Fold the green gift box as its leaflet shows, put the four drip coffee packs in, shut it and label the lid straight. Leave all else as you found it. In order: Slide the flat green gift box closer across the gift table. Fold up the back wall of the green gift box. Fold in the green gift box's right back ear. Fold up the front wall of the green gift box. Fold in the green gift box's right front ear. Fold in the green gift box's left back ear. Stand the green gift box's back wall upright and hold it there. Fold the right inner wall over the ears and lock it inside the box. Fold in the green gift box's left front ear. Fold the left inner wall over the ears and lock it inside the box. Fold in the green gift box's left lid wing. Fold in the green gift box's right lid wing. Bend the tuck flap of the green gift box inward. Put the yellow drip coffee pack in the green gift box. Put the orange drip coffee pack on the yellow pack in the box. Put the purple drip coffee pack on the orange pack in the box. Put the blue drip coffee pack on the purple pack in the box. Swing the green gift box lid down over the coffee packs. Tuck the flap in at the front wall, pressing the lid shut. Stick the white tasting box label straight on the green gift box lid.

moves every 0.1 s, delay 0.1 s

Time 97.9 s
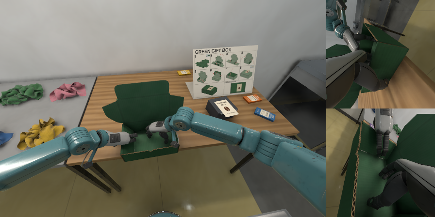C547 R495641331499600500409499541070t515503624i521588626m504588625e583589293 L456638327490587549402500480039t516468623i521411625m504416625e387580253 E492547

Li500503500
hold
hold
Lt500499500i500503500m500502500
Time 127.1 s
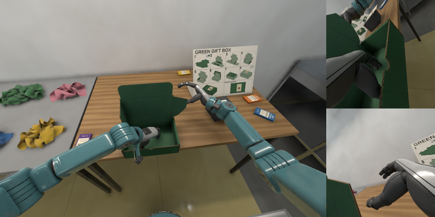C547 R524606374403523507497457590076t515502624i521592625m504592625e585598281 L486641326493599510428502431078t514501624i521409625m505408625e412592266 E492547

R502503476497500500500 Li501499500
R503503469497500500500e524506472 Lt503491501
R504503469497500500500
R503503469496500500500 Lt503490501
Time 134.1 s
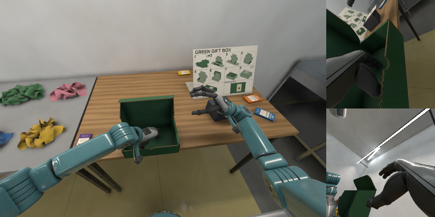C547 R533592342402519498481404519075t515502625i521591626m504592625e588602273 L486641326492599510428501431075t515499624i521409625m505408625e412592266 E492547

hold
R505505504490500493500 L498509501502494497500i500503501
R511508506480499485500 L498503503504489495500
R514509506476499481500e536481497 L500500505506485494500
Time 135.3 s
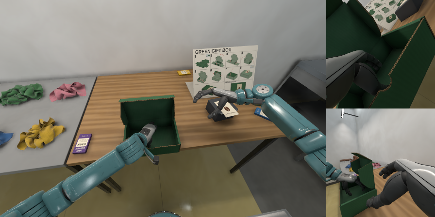C547 R545602345430560461436472572075t515502625i521591626m504592625e610583278 L487639331501597525475524406067t518490625i521408625m505408625e420604254 E492547

R508507488497507474500 L500498513505484495500t499507499
R506505481506509473500 L499499522503490497500t499505499
R505505478511510474500 L498499531t499502500
R503505476514510474500 L496499537
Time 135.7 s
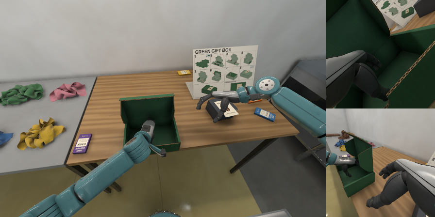C547 R550606339455584469441498580075t515502625i521591626m504592625e622569273 L487638340502595530494530405076t516499624i521408625m505408625e429606255 E492547

R502503477513508476500 L496499536
R500501485509505485500 L496499531501500500500t499499500
L495499524500499501500
R500501500 L489499511496498506500e499491513
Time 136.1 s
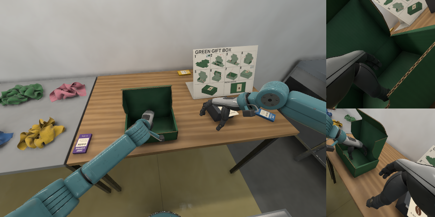C547 R551607333474595484447500585075t515502625i521591626m504592625e627563269 L485637353501595530494530405075t515498624i521408625m505408625e432602262 E492547

L480499499493497511500e494491511
L475498492491497514500m499500500
L474499491490497514500
L475500492490496515500
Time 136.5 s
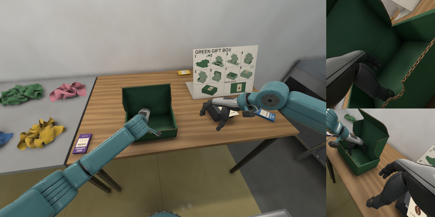C547 R551607333474595484447500585075t515502625i521591626m504592625e627563269 L477637351486597520494520402075t515498624i521408625m504408625e430599265 E492547

L475499493491496515500
L472500493491497513500
L469500493493497511500
L467500494496498507500
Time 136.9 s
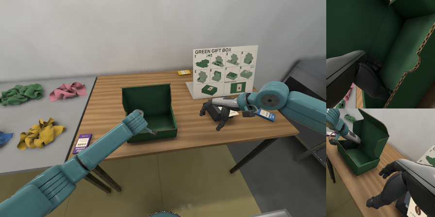C547 R551607333474595484447500585075t515502625i521591626m504592625e627563269 L463636347465593506497505400075t515498624i521408625m504408625e427596268 E492547

L467500495
L466501496
L466501497e473497491
L466501497
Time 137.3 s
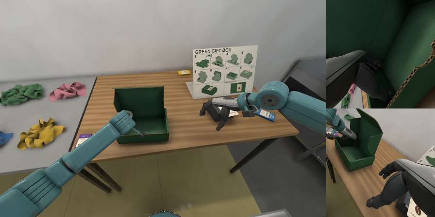C547 R551607333474595484447500585075t515502625i521591626m504592625e627563269 L449636345463593505497504400075t515498624i521408625m504408625e418596264 E492547

L467500497
L472500497m501500500
L482499497
L509495497
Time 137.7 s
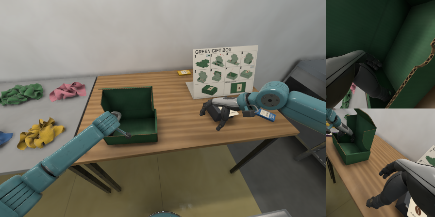C547 R551607333474595484447500585075t515502625i521591626m504592625e627563269 L438636344463593504497504400075t515498624i521408625m504408625e410595261 E492547

L533489496500500498500
L540482497499500493500
L533478498499500487500
L524476499499501484500
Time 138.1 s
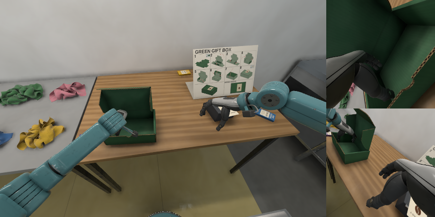C547 R551607333474595484447500585075t515502625i521591626m504592625e627563269 L450631343469595504497503400075t515498624i521408625m505408625e414596263 E492547

L520477499500501483500e498497502
L522476496500500483500
L527477490499500483500
L537482478499499489500
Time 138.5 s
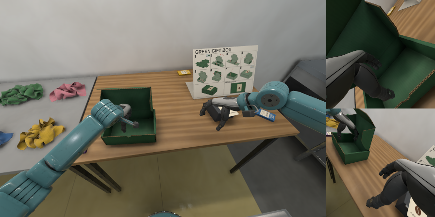C547 R551607333474595484447500585075t515502625i521591626m504592625e627563269 L462620341496600504497503400075t515498624i521408625m505408625e416595264 E492547

L543488467500498495500
L541490456
L532490449
L518490444499501500500
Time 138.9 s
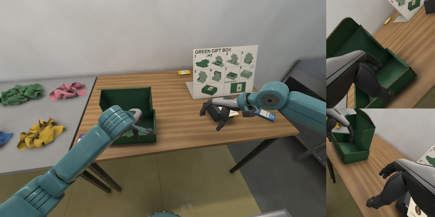C547 R551607333474595484447500585075t515502625i521591626m504592625e627563269 L478615324500600504499504400075t515498624i521408625m505408625e423601261 E492547

L507490444499503500500e496509484
L501494463
L499498485
hold
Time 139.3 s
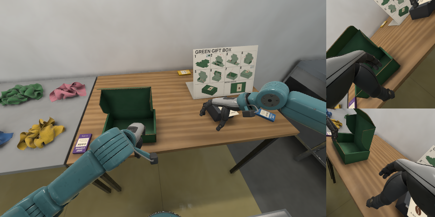C547 R551607333474595484447500585075t515502625i521591626m504592625e627563269 L480612308501600504497504400075t515498624i521408625m505408625e423603256 E492547

hold
hold
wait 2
R500500498 L501500500
L501499499
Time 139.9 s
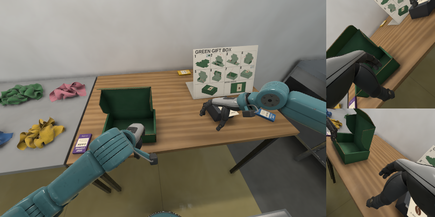C547 R551607333474595484447500585075t515502625i521591626m504592625e627562268 L480612308500600503497503400075t515498624i521408625m505408625e423603256 E492547

hold
hold
hold
B501498498
B504493492
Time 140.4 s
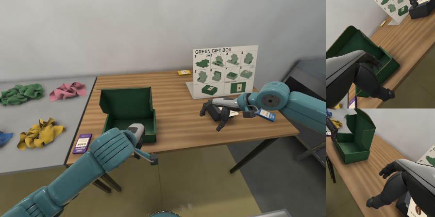C547 R551607333474595484447500585075t515502625i521591626m504592625e628562268 L480612308500600503497503400075t515498624i521408625m505408625e423603257 E492547

B509484482
B513474471
B518465461
B521458452
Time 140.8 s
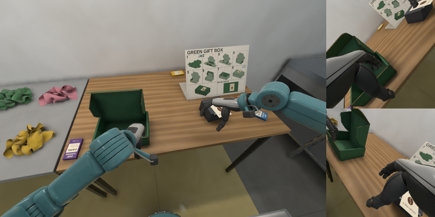C547 R552607333474595484447500585075t515502625i521591626m504592625e628562268 L481612308501600503497503400075t515498624i521408625m505408625e423603256 E492547

B524452445
R501500500 B526446440
B528442436
B528440433
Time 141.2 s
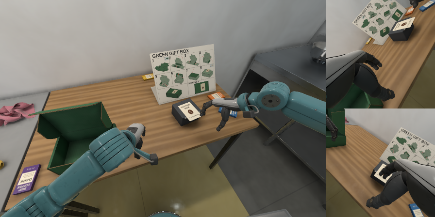C547 R552607333474595484447500585075t515502625i521591626m504592625e632562267 L480612308500600503497503400075t515498624i521408625m505408625e427603261 E492547

L500500500 B528439432
B528440432
B528442435
B526446439
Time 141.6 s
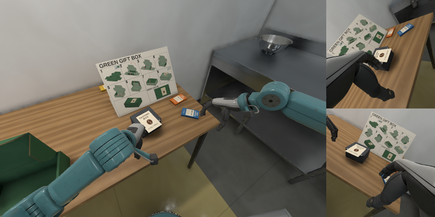C547 R551607333474595484447500585075t515502625i521591626m504592625e632562267 L480612308500600503497503400075t515498624i521408625m505408625e426603260 E492547

B524451445
B521458452
B518465460
B514473469
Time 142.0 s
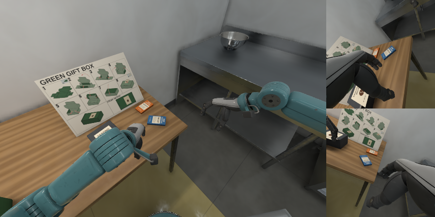C547 R551607333474595484447500585075t515502625i521591626m504592625e627562268 L480612308500600503497503400075t515498624i521408625m505408625e422603256 E492547

B509482479
B505491489
B505500497
B513510500
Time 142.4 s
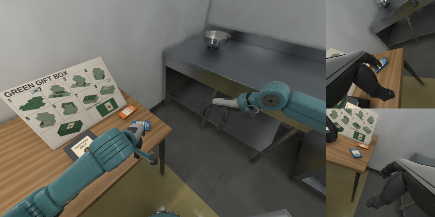C547 R551607333474595484447500585075t515502625i521591626m504592625e627562269 L480612308500600503497503400075t515498624i521408625m505408625e422603257 E492547

B525520501
B536528500
B543532500
B545534500
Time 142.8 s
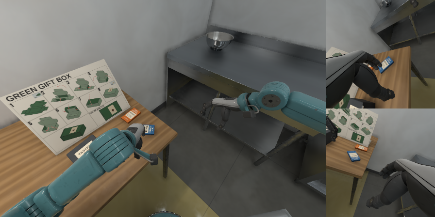C547 R551607333474595484447500585075t515502625i521591626m504592625e625562270 L480612308500600503497503400075t515498624i521408625m505408625e420603258 E492547

B543533500
B538529500
B530522500
B518513500
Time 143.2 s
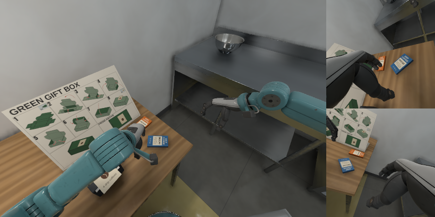C547 R552607333474595484447500585075t515502625i521591626m504592625e627562269 L480612308500600503497503400075t515498624i521408625m505408625e422603257 E492547

B506505500
hold
hold
hold
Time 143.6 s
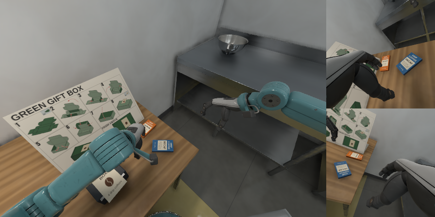C547 R551607333474595484447500585075t515502625i521591626m504592625e628562269 L480612308500600503497503400075t515498624i521408625m505408625e423603256 E492547

hold
hold
R474505505502497498500t500498500i500503500m500502500 L480484512500500496500
R447511511504493495500t500495500i500505500m500505500 L459468524499500492500t500505500i500495500m499495500
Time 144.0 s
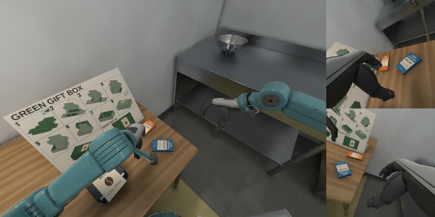C547 R551607333474595484447500585075t515502625i521591626m504592625e628562268 L480612308500600503497503400075t515498624i521408625m505408625e423603256 E492547

R432514514505491494500 L446460529499500490500
R433513514506492493500 L446459527500500490500
R435513512506492494500 L448458523500500492500m500499500
R434513512506492494500 L447458519500501493500e464472505
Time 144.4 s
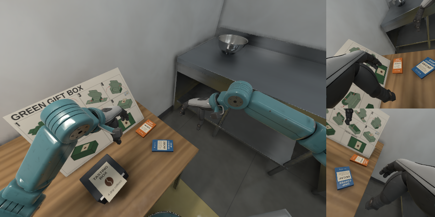C547 R524613338484598488437499578085t515497625i521596626m504596625e604580287 L459595320514599502497503400084t515503624i521404625m504404625e408595259 E492547

R434514513506492494500 L445458515500501493500e459467501
R434514513506492494500 L444457511501501494500e458464496
R436514512506491494500 L445457509501502494500e463464494
R439517511506492495500 L445457509500502495500
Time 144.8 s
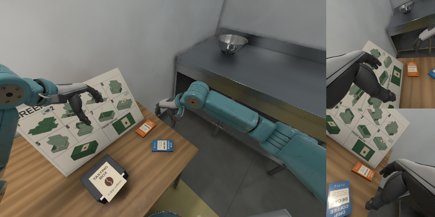C547 R497619344494600494428500570085t515497625i521596626m504597625e578583298 L437577325523597502496504400085t515503624i521403625m504404625e391581258 E492547

R453527509505494496500 L445457509500502495500
R469535506503496497500 L445459509501501494500e480468498
R486527503 L441467511501500494500e479469494
L437478513501499493500e485474496
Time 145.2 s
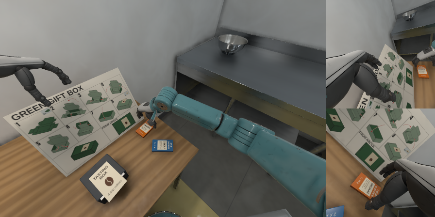C547 R480630347501600500423501563085t515497625i521596626m504597625e563585299 L414560329532595502494505400085t515503624i521403625m504404625e383567257 E492547

R500503500 L435496517501497492500
L435511520501495492500
L437525521501493492500
L440532520501492493500
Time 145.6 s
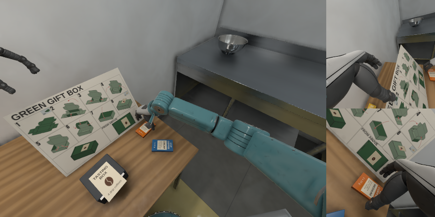C547 R480632347500600500423500563085t515497625i521596626m504597625e563585299 L390558335541591504497506400085t515503624i521403625m504404625e380563257 E492547

L444540515502490494500
L448548509501488495500
L455556500501485496500
L463561492501483497500
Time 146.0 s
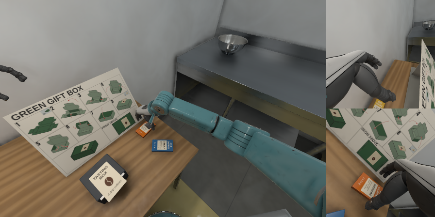C547 R480632347500600500423500563085t515497625i521596626m504597625e563585299 L367573342550586512511508401085t515503624i521403625m504404625e381562257 E492547

L469564487500481499500
L472564486499481500500
L473564488499480501500
L474565490498479502500
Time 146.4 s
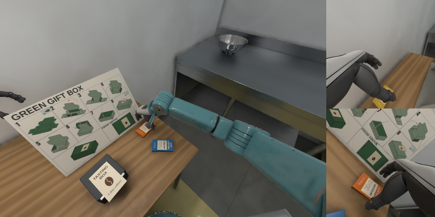C547 R480632347500600500423500563085t515497625i521596626m504597625e563585299 L353598338548584525536508407085t515503624i521403625m504404625e381573248 E492547

L478563496497477504500
L484558503496476505500
L499544514497477504500
L512528522498480502500e521520510
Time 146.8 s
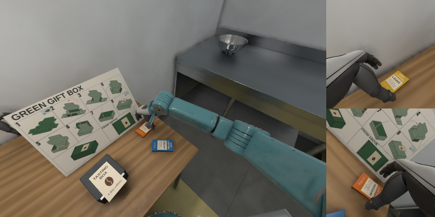C547 R480632347500600500423500563085t515497625i521596626m504597625e563585299 L343626337532587536566506425085t515503624i521403625m504404625e387585244 E492547

L513512518500488501500e516513509
L506503508500495501500e507505504
hold
L501501500
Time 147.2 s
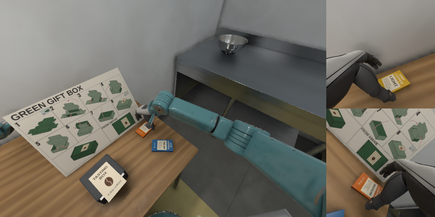C547 R480631348500600500423500564085t515497625i521596626m504597625e563585299 L346631342525588540577507436085t515503624i521403625m504404625e391588246 E492547

hold
R500506499t500503500i500496500m500495500 L504506504500501500500t500493500i500506500m500505500
R501517497 L510516508500502500500
R501525497500499500500t500503499m500495500 L512524510500502500500t500493500i500506500m500505500
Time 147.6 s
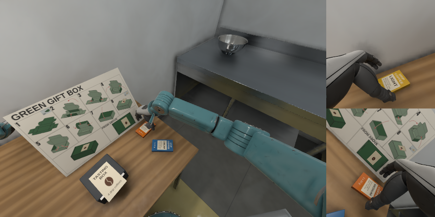C547 R480633347500600500423500563081t515498625i521594626m504594625e563587298 L347633343525588540576507435078t515500624i521407625m504406625e392589248 E492547

R501525499t500503499i500497499m500495500 L507526506t500494500i500506500m500505500
R500517500t500504500i500497500m500495500 L502519502t500494500i500506500m500505500
R500508500t500506500i500496500m500495500 L500510500t500494500i500506500m500505500
Rt500506500i500495500m500495500 Lt500494500i500506500m500505500
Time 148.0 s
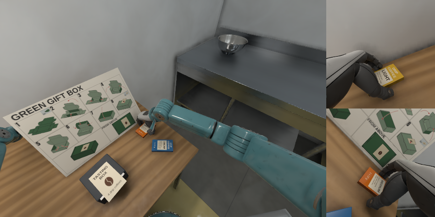C547 R480642347500600500422500563071t515503624i521590625m504588625e562589296 L350641346526588540575507434065t516493624i521414625m504412625e394589251 E492547

Rt500505500m500495500 Li500506500m500505500
Rt500505500i500495500m500495500 Lt499494500i500506500m500505500
Rt500505500i500495500m500495500 Li500505500m500505500
Rt500505500i500495500m500495500 Lt499500500i500499500m500505500
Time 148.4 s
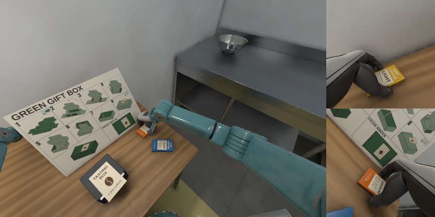C547 R480642347500600500422500563059t515509624i521584625m504582625e562589296 L349641346526588540575508435056t516489624i521420625m504416625e394589251 E492547

Rt499500500i500495500m500499500 Li500499500m500505500
Rt500499500i500495500 Lm500505500
Rt500504500i500499500m500499500
Rt501510500i500498500m500498500 Lt499496500i500502500m499500500
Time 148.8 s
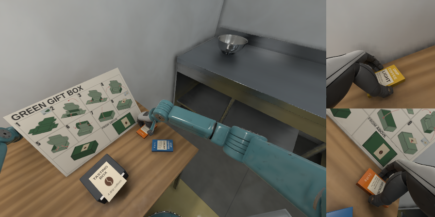C547 R480642347500600500422500563056t515509624i521580625m504581625e562589296 L349641346526588540575508435056t516490624i521419625m505419625e394589251 E492547

Rt501514499i500495499m500496499 Lt499492500i500505500m500501500
Rt501511499 Lt500488500i500507500m500503500
Rt500511499i500492499m500495499 Lt500488499
Li499507499m500505499
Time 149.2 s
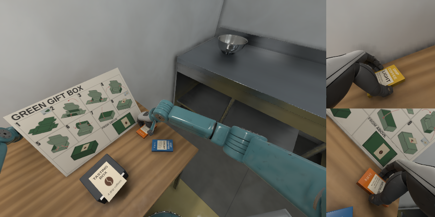C547 R480642347500600500422500563053t516512624i521580625m504580625e562589296 L349641346526588540575508435053t516488624i522421626m505419625e394589251 E492547

Lt499489499
R499497500 L501501499
R499491500 L501496499
R500479500 L498489497
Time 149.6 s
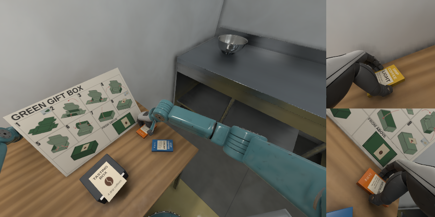C547 R480640346500600500422500563053t515512624i521580625m504580625e562588296 L350641345526588540575507434051t516487624i521422625m504419625e394589250 E492547

R500465500e507488510 L493481492
R500466500e506487510 L488475486t501489499m500508499
R500481500 L486473482
L488477485500501500500
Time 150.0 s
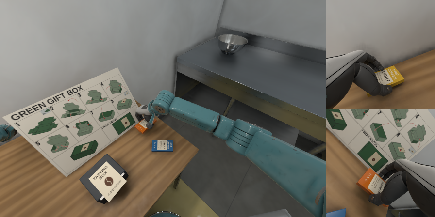C547 R480629346500600500422500563053t515512624i521580625m504580625e564585299 L346633341526588540575507435050t516486624i521424625m504419625e392589246 E492547

L494488492
hold
hold
hold
hold
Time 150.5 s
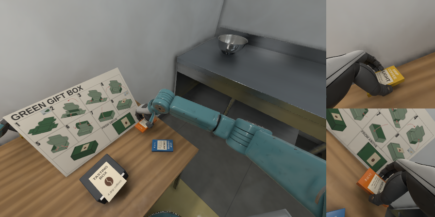C547 R480629347500600500422500563053t515512624i521580625m504580625e564584300 L344628338526588539575507434050t516486624i521424625m504419625e389588242 E492547

hold
hold
L501500500t499489499
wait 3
R520491494500508500500 L495490490500511499500
R540482488500516500500 L492477484501523498500
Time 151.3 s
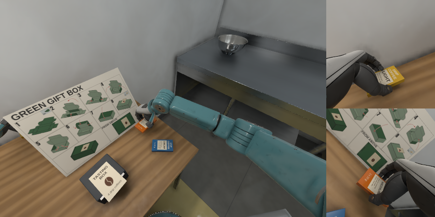C547 R481629346500600500423500563053t515512624i521580625m504580625e567585299 L345628338527588539574507433050t516486624i521424625m504419626e388587242 E492547

R550478485500519500500 L502457489504526497500
R550478485500519500500t502511499 L517445501504523496500
R550479486500520500500 L525440509502520496500
R551479486500520500500 L526438513501519498500
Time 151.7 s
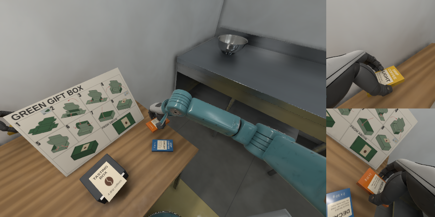C547 R501620340500600500442500582053t516512624i521580625m504580625e584586294 L348610335543585530547508412050t516486624i521424625m504419626e382578244 E492547

R551478485499520500500 L526438514501518499500
R547479486499518499500 L527440514500518500500
R530487491499512499500 L531442512499517502500
L536444509499516503500
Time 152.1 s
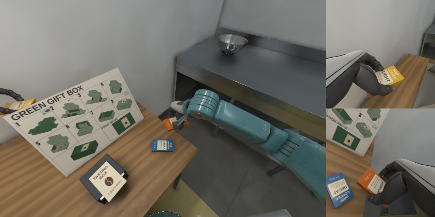C547 R520611335500600500466499594053t516512624i521580625m504580625e596585289 L359585340549585519523508403050t516486624i521424625m504419626e380566254 E492547

Rt499511499i499493500 L542449502499514504500
L548455494499512505500
L554462486499509507500
L557468482499507507500
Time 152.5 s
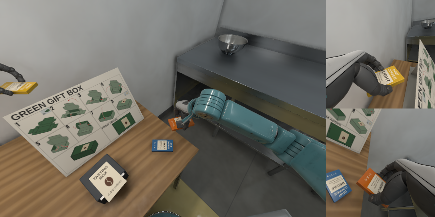C547 R521611335500600500468500595053t516512624i521580626m504580625e596585289 L375566340547588509505507400050t516486624i521424625m504419626e381562258 E492547

L560477480499506507500
L563486480499505507500
L564501483498504507500
L563516486499502506500
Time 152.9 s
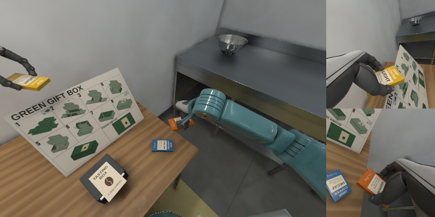C547 R521611335500600500468500595053t515512624i521580626m504580625e596585289 L402556331535594504495506400050t516486624i521424625m504419626e382566257 E492547

L559530488499500505500
L556537490499499505500
L554541492499499505500
L554542492500499504500
